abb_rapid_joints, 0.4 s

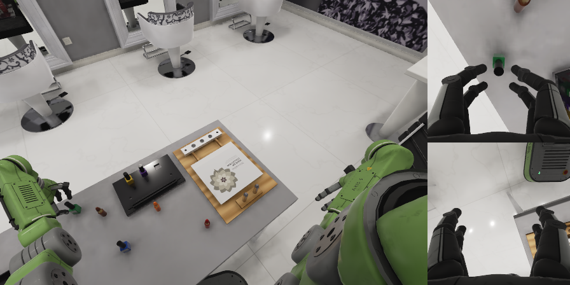R joints 60 -26 74 59 129 136 -22, 268 -526 150, 0 0 -100, -1 100 0, 126, tips 18 -74 147, 18 74 147, -18 74 147, -18 -74 147. L joints 30 34 2 60 139 120 107, 540 458 76, -1 -1 -100, -100 5 1, 42, tips 18 29 147, 18 -29 147, -18 -29 147, -18 29 147. Torso joints 798. Base. Head -15 52. Camera 106 -20 838, 59 -16 -79, -27 -96 0
T_ROB_R: MoveAbsJ [60.5,-26.3,74.2,59.1,129.0,135.9,-22.0], vmax, fine, tool0;
T_ROB_R: g_MoveTo 126.1;
T_ROB_R: Set_thumb [18.4,-73.8,146.7];
T_ROB_R: Set_index [18.4,73.7,146.7];
T_ROB_R: Set_middle [-18.4,73.7,146.7];
T_ROB_R: Set_ring [-18.4,-73.7,146.7];
T_ROB_L: MoveAbsJ [29.7,34.0,2.1,60.5,139.3,119.8,106.9], vmax, fine, tool0;
T_ROB_L: g_MoveTo 41.9;
T_ROB_L: Set_thumb [18.3,28.9,146.5];
T_ROB_L: Set_index [18.4,-29.0,146.9];
T_ROB_L: Set_middle [-18.4,-29.0,146.8];
T_ROB_L: Set_ring [-18.4,28.7,146.6];
Set_torso [797.9];
Set_base [0.0,0.0,0.0];
Set_head [-15.4,52.0];

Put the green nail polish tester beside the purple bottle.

T_ROB_L: MoveAbsJ [29.6,36.1,-2.3,55.1,145.5,107.9,112.2], vmax, fine, tool0;
T_ROB_L: Set_thumb [18.3,28.6,146.5];
T_ROB_L: Set_index [18.4,-28.9,146.9];
T_ROB_L: Set_middle [-18.4,-28.4,146.8];
T_ROB_L: Set_ring [-18.4,28.3,146.8];
Set_base [0.1,0.1,0.0];
